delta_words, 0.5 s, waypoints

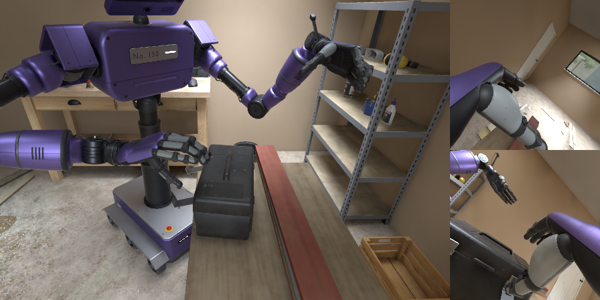R -116 517 767, 78 62 -8, 62 -78 -6, 147, tips 27 -2 218, 37 170 220, 7 172 219, -22 173 213, -49 173 184. L 391 200 940, -52 32 -79, -82 6 56, 168, tips 26 18 216, 37 -182 218, 7 -183 219, -22 -184 213, -49 -181 180. Camera 733, 1 49 87, 100 -2 0

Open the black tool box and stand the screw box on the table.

R right 10 down 16 away 42 ccw 1 tipright 4 close 34t500513500i500479500m500477500r500483500l501482507 L right 0
